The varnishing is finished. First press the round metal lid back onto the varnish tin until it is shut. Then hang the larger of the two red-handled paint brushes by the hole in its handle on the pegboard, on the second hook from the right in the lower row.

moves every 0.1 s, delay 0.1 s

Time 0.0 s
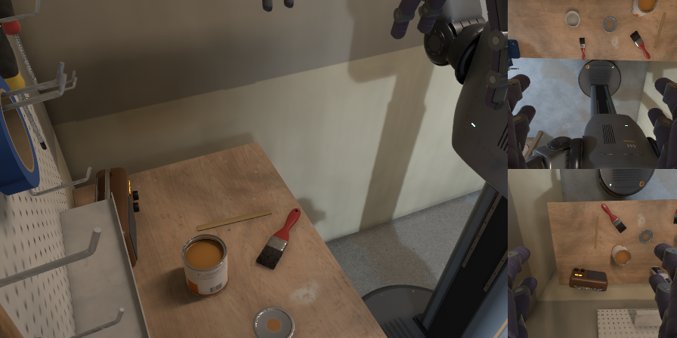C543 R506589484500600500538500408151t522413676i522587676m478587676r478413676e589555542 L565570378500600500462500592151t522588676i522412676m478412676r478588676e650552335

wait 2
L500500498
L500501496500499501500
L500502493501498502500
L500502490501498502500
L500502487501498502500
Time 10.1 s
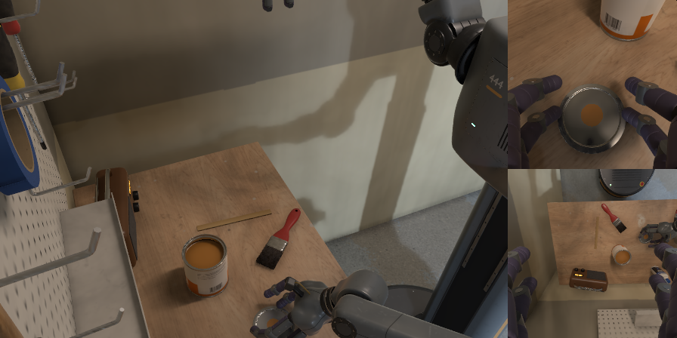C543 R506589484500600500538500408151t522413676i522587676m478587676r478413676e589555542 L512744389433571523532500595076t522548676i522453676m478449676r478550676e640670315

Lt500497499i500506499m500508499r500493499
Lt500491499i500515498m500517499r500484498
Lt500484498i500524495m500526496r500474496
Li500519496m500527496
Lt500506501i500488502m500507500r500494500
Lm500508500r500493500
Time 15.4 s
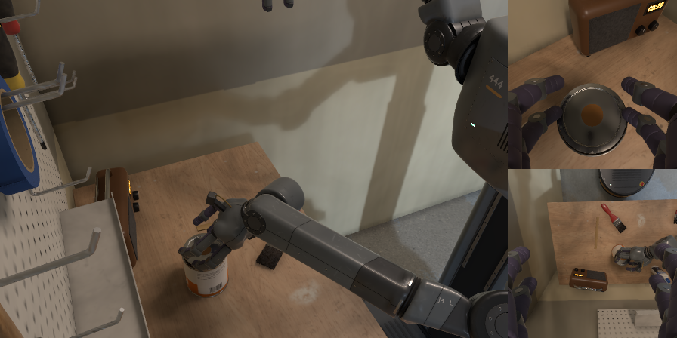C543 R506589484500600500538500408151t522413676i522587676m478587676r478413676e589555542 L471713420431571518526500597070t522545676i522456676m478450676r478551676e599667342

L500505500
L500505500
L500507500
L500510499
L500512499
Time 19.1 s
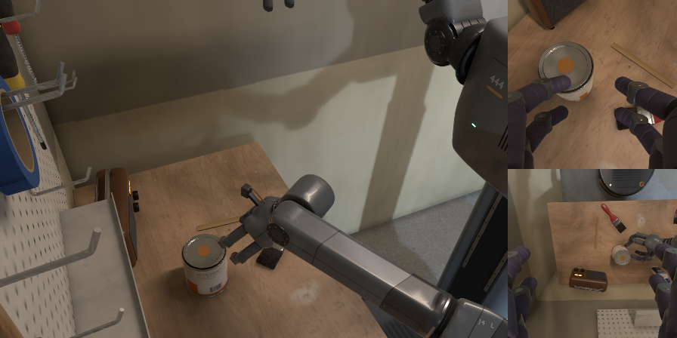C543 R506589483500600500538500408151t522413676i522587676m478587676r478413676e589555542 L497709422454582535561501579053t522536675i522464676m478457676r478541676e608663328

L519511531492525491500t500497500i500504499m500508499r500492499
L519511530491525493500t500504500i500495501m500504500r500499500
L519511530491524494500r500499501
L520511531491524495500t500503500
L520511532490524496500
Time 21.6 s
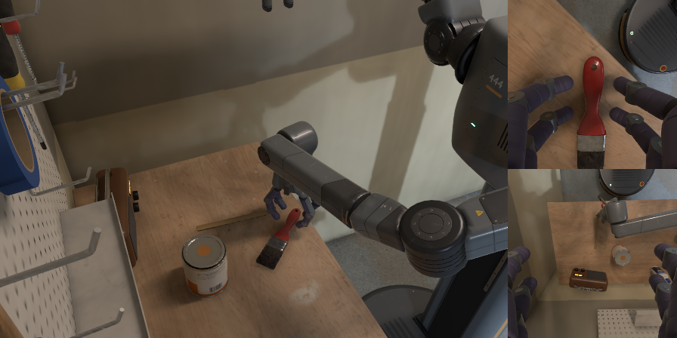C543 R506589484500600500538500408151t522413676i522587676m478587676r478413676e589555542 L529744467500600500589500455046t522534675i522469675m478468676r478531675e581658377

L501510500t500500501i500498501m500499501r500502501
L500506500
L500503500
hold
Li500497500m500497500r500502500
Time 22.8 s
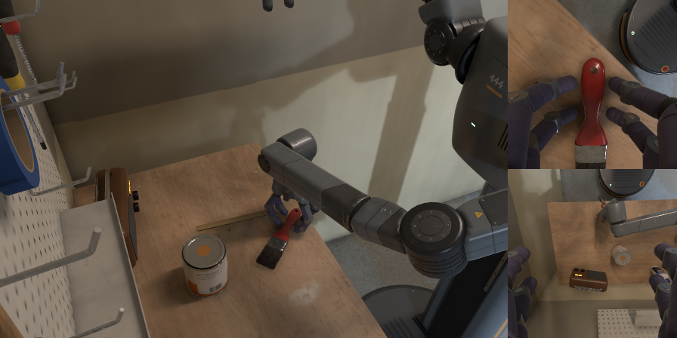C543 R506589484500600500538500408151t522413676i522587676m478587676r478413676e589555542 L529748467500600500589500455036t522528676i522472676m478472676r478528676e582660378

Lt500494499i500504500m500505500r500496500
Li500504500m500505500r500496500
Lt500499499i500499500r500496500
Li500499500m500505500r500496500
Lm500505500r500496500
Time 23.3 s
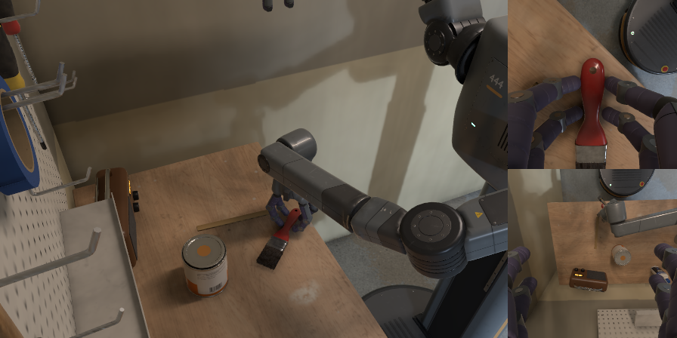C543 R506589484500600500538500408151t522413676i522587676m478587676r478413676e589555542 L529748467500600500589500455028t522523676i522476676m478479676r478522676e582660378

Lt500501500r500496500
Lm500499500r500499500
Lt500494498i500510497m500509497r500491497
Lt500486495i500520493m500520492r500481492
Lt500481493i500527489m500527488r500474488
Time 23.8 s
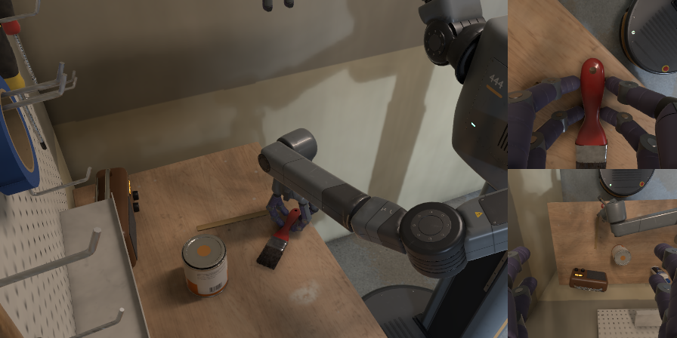C543 R506589484500600500538500408151t522413676i522587676m478587676r478413676e589555542 L529748467499600500589500455029t522524675i522476675m478480676r478519676e582660378

hold
hold
L500493499
L500485499
L499475499
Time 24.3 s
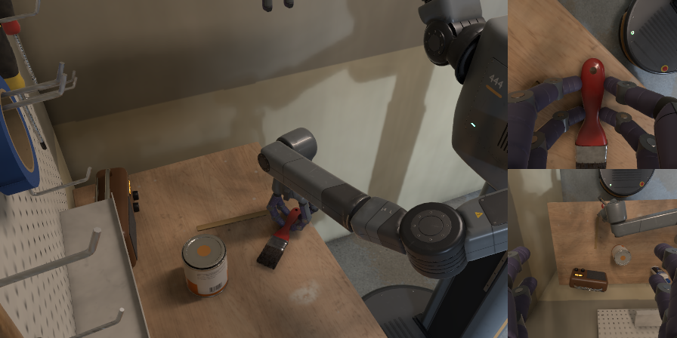C543 R506589484500600500538500408151t522413676i522587676m478587676r478413676e589555542 L529746467500600500589500455025t522522675i522478675m478482675r478518675e582660378

L499467498500498499500
L495458492501493499500
L491454486503489499500
L487453480504485498500e500489478
L486454477504482498500
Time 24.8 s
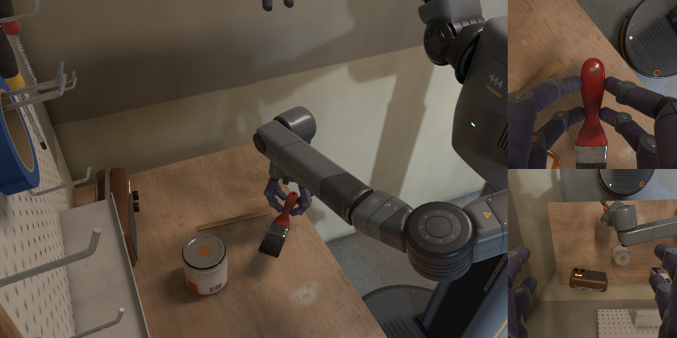C543 R506589484500600500538500408151t522413676i522587676m478587676r478413676e589555542 L526726463501600503594501467025t522522675i522478675m478482675r478518675e580653371

L485456475505480498500
L483457474505479499500
L483457473505478499500
L484457473506479500500
L484458473506479500500
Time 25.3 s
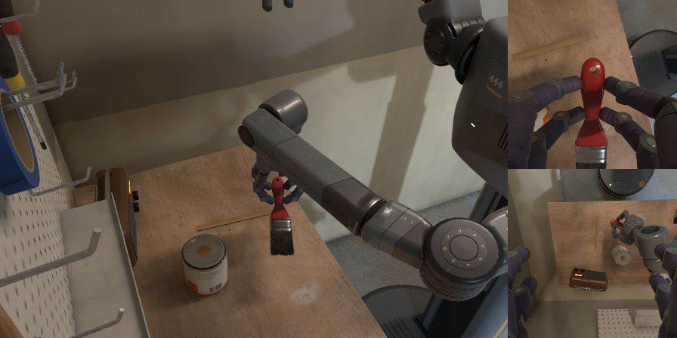C543 R506589484500600500538500408151t522413676i522587676m478587676r478413676e589555542 L517701449499599514600500505025t522522675i522478675m478482675r478518675e581647358

L484458473506478501500
L483458473505478501500e507491481
L484458473505479502500
L484458474505479502500
L484457474505478503500
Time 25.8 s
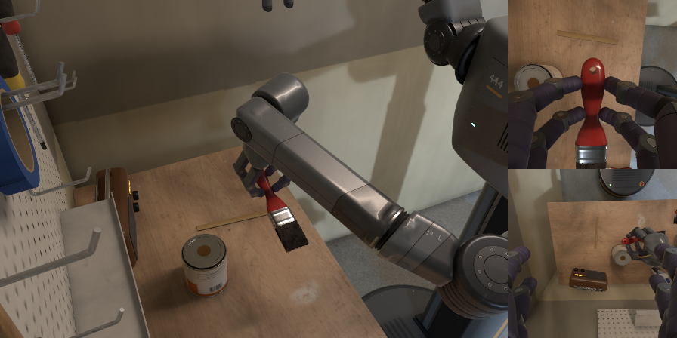C543 R506589484500600500538500408151t522413676i522587676m478587676r478413676e589555542 L508678435489597523589499545025t522522675i522478675m478482675r478518675e585641346

L484457474504478503500
L485458474504479503500
L485458474504479504500
L484458474504479505500
L484457474503479505500
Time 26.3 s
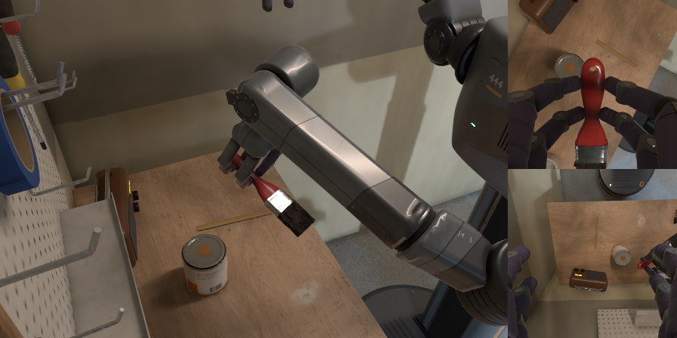C543 R506589484500600500538500408151t522413676i522587676m478587676r478413676e589555542 L498655421473593524564499577025t522522675i522478675m478482675r478518675e588632338

L484458474502478505500e503482494
L485458475502478505500e501482497
L485458475502478505500
L484457475502478506500
L484458475501479506500
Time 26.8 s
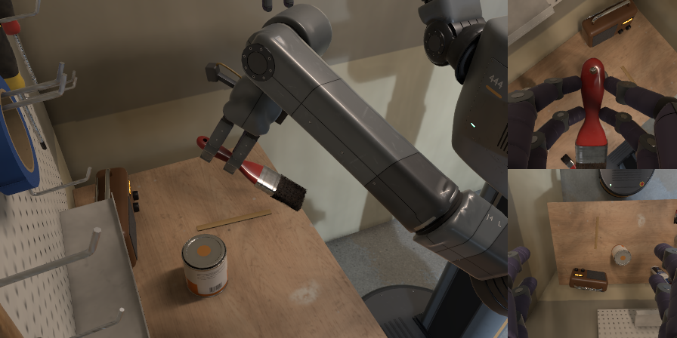C543 R506589484500600500538500408151t522413676i522587676m478587676r478413676e589555542 L489631406457589514527499596025t522522675i522478675m478482675r478518675e589622336

L484458475500479506500
L483458476499479506500
L479461475499479505500
L474466474499480505500
L468471473499481504500
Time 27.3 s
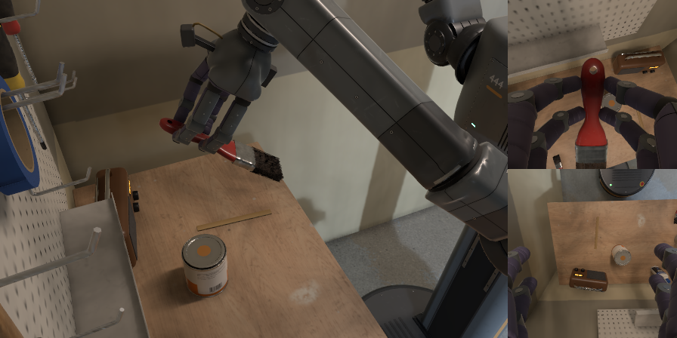C543 R506589484500600500538500408151t522413676i522587676m478587676r478413676e589555542 L478609391446584494487499599025t522522675i522478675m478482675r478518675e588607339

L465476473499483503500
L467484477499487502500
L471490482499491501500
L478494488499494501500
R501500500 L486497492499496501500
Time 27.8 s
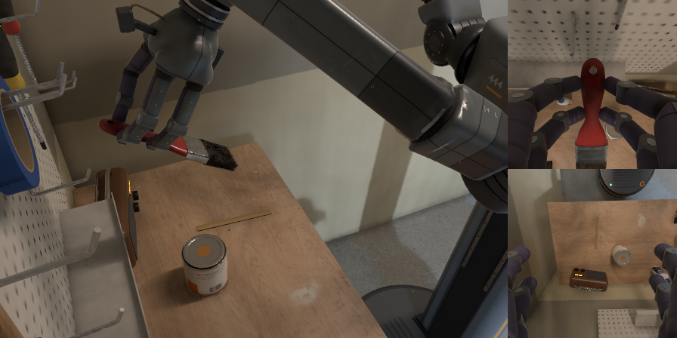C543 R506589484500600500538500408151t522413676i522587676m478587676r478413676e589555542 L461599378447583480463499593025t522522675i522478675m478482675r478518675e584594356

L494499496
hold
hold
hold
L500500500
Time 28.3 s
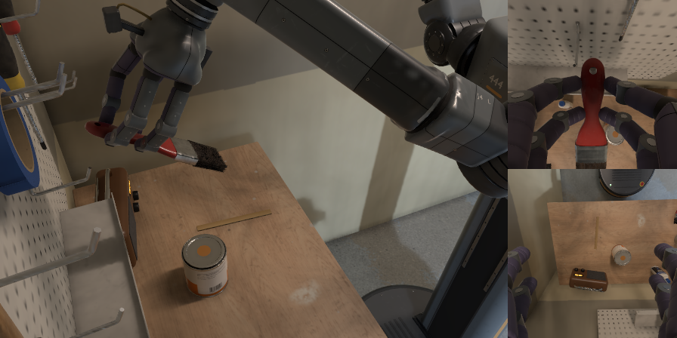C543 R506589484500600500538500408151t522413676i522587676m478587676r478413676e589555542 L458599377447582478461499592025t522522675i522478675m478482675r478518675e583592361

L500501497
L501504490
L502507484
L502508482
L501508486
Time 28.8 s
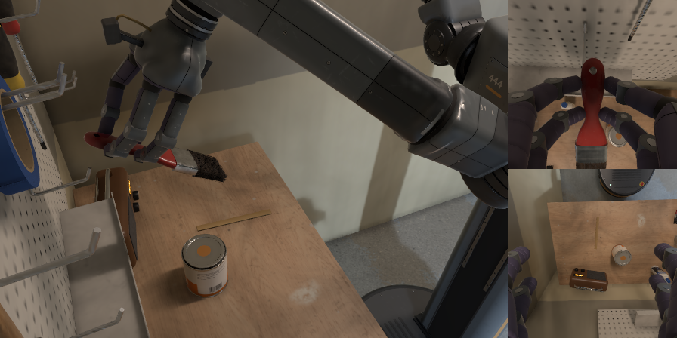C543 R506589484500600500538500408151t522413676i522587676m478587676r478413676e589555542 L459601372447582478461499592025t522522675i522478675m478482675r478518675e584594357

L499508492
L498506497
L498503500500499500500
L499501500
hold
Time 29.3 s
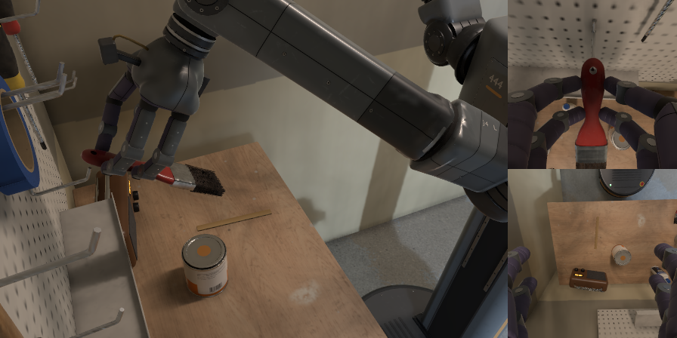C543 R506589484500600500538500408151t522413676i522587676m478587676r478413676e589555542 L458604369447582478460499592025t522522675i522478675m478482675r478518675e584596354

L501500499
hold
hold
L501500500
L502503500500501500500
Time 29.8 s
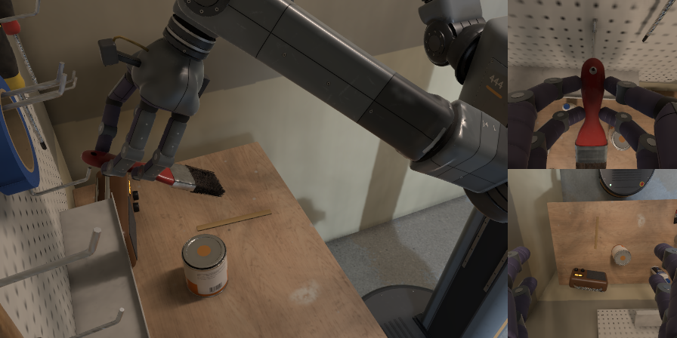C543 R506589484500600500538500408151t522413676i522587676m478587676r478413676e589555542 L458605369447582478460499592025t522522675i522478675m478482675r478518675e584596354

L502504499
L500504499
L499504499
L499503500
L499502500
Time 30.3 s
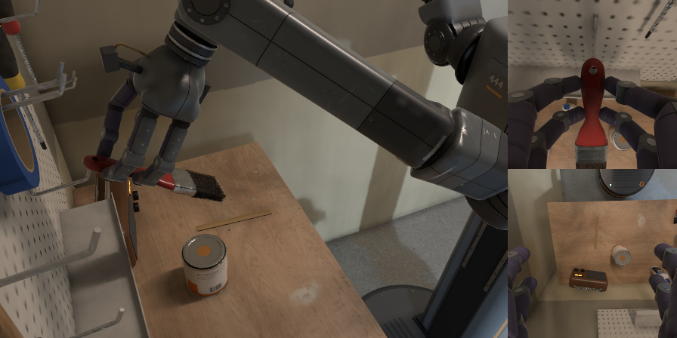C543 R506589484500600500538500408151t522413676i522587676m478587676r478413676e589555542 L458607368447582478461499592025t522522675i522478675m478482675r478518675e584597352

L499502500
L499502500
L499502499
L499502499
L499502499
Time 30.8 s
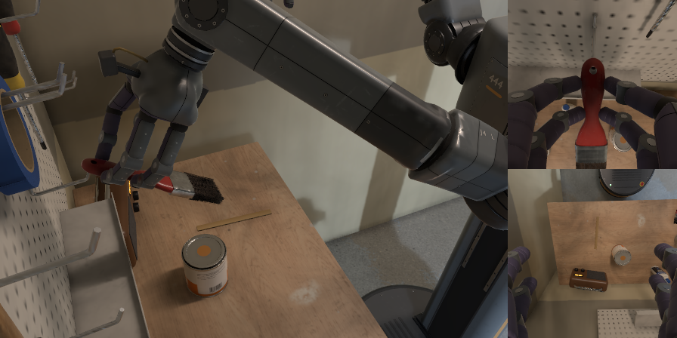C543 R506589484500600500538500408151t522413676i522587676m478587676r478413676e589555542 L457608368447582478461499592025t522522675i522478675m478482675r478518675e584598353

L499502500
L498503499
L498503499
L498503499
L499502499
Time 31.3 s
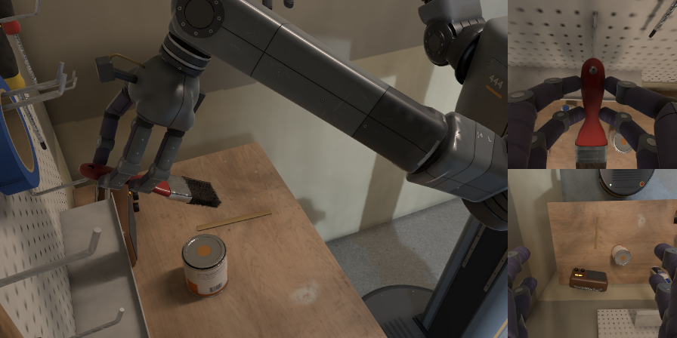C543 R506589484500600500538500408151t522413676i522587676m478587676r478413676e589555542 L456610368447582478461499592025t522522675i522478675m478482675r478518675e584599353

hold
L501500500
hold
hold
L499502500
L498504499500500501500
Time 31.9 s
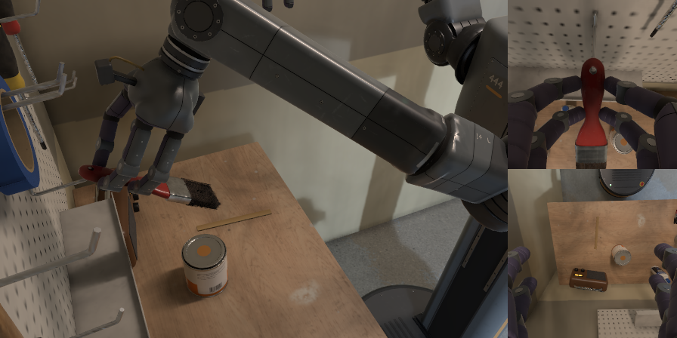C543 R506589484500600500538500408151t522413676i522587676m478587676r478413676e589555542 L456610368447582478461499592025t522522675i522478675m478482675r478518675e584599353

L498506499498500506500e503513485
L498507498495499512500
L498508498494500515500
L498507498494500515500
L498507498494500514500
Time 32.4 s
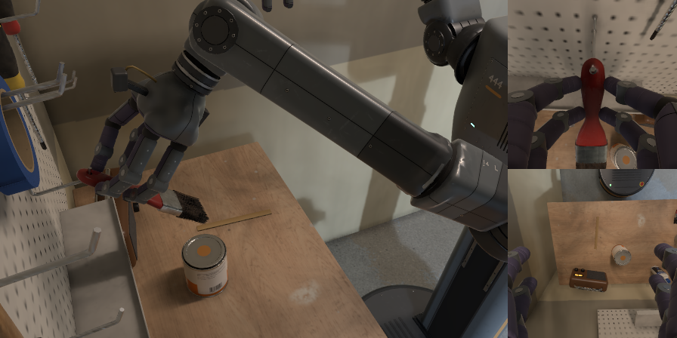C543 R506589484500600500538500408151t522413676i522587676m478587676r478413676e589555542 L454613367435571473460499592025t522522675i522478675m478482675r478518675e586606343

L497507498494500514500
L495507498494500515500
L495506498494500515500
L495505498495500513500
L494505497495500512500
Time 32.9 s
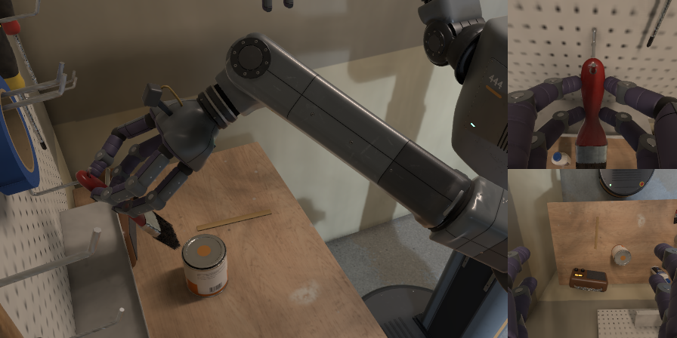C543 R506589484500600500538500408151t522413676i522587676m478587676r478413676e589555542 L451617366418547466461498592025t522522675i522478675m478482675r478518675e592612333

L492504496495500513500
L492504496495500512500
L495503498497500507500
hold
hold
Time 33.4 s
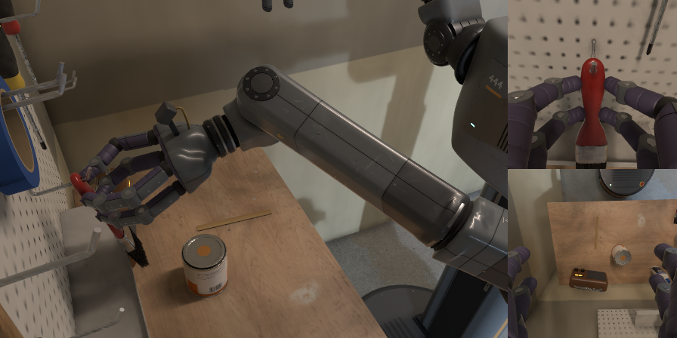C543 R506589484500600500538500408151t522413676i522587676m478587676r478413676e589555542 L447618365411526463461498592025t522522675i522478675m478482675r478518675e594616330

L501499500
hold
hold
Lt500491497i500513496m500513496r500487496
Lt500499500i500501500m500501500r500499500
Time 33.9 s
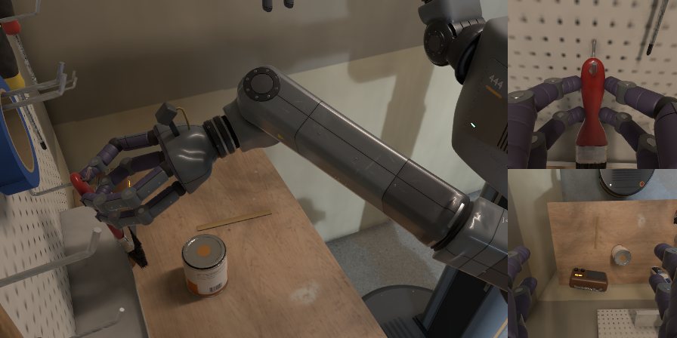C543 R506589484500600500538500408151t522413676i522587676m478587676r478413676e589555542 L447618364411526463461498592025t522522675i522478675m478482675r478518675e594616330

Lt500501500i500499500m500499500r500501500
Lt500503500i500497500m500498500r500502500
Lt500504499i500497499m500497499r500503499
Lt500508500i500492500m500488500r500511500
Lt500508500i500492500m500487500r500513500
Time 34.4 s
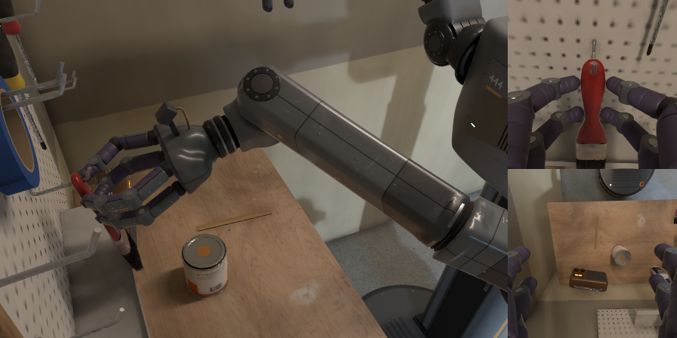C543 R506589484500600500538500408151t522413676i522587676m478587676r478413676e589555542 L447618364411526463461498592033t522526675i522474675m478479675r478521675e594616330

Lr500510501
hold
hold
Lt500500501i500499501r500501500
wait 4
L507498502499500500500
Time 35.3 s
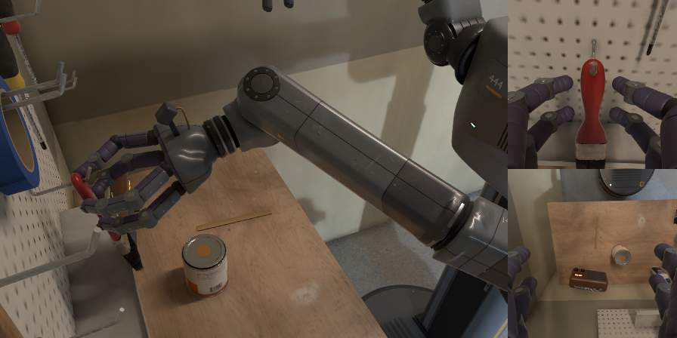C543 R506589484500600500538500408151t522413676i522587676m478587676r478413676e589555542 L447618365411526463461498592048t522533676i522466676m478467676r478533676e594616330

L514496505
L522493509
L529491512
L538488516
L542488517
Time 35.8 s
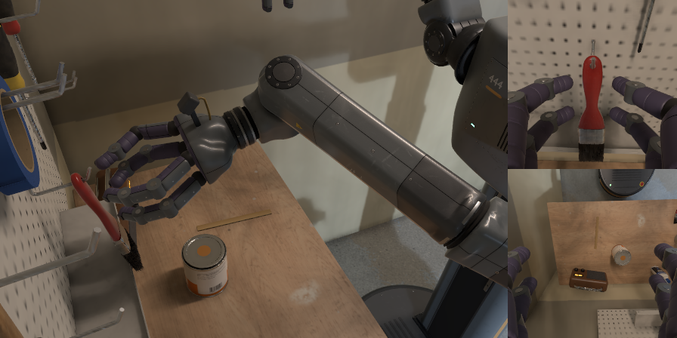C543 R506589484500600500538500408151t522413676i522587676m478587676r478413676e589555542 L456616368411526463461499592048t522533676i522466676m478467676r478533676e597615326

L535490514
L524493510
L511497506
L502500502
hold
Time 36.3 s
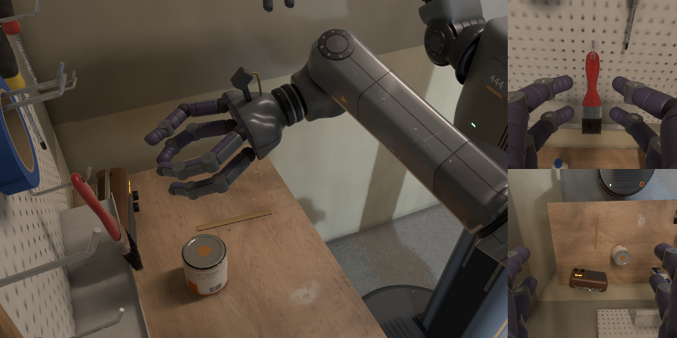C543 R506589484500600500538500408151t522413676i522587676m478587676r478413676e589555542 L472611375411526463462499592048t522533676i522466676m478467676r478533676e602613322

hold
hold
hold
hold
hold
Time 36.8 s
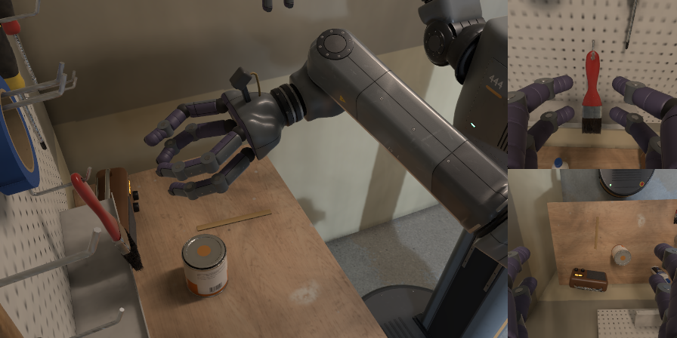C543 R506589484500600500538500408151t522413676i522587676m478587676r478413676e589555542 L472611375411526463461499592048t522533676i522466676m478467676r478533676e602613322

L500500500
hold
hold
hold
hold
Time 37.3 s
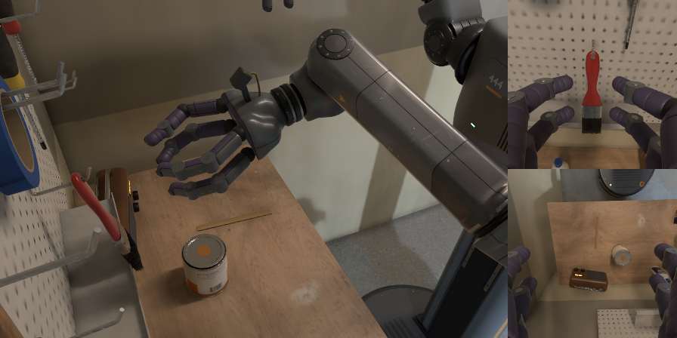C543 R506589484500600500538500408151t522413676i522587676m478587676r478413676e589555542 L472611375411526463461499592048t522533676i522466676m478467676r478533676e602613322

hold
hold
hold
